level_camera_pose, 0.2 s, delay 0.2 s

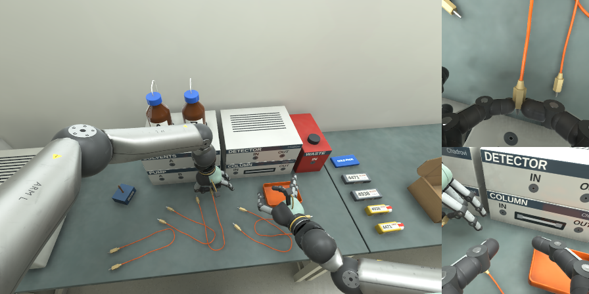R 160 632 353, -32 42 85, 91 -12 40, 36, tips 0 -28 145, 23 101 131, 0 26 146, -23 101 131. L -39 732 424, 7 100 5, -95 8 -30, 5, tips 0 15 129, 23 -78 145, 0 -8 131, -23 -79 144. Base. Camera 798, 0 75 66, 100 0 0
R540658338468542585591488540036t500500500i500500500m500500500r500500500 L490683356507600505405508470005t500500500i500500500m500500500r500500500 B500500500

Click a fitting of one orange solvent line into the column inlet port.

R521653331453543577587507549036t500500499i500502498r500502498 L491671349542586529420551467000t500495498i500501501m500509495r500501501
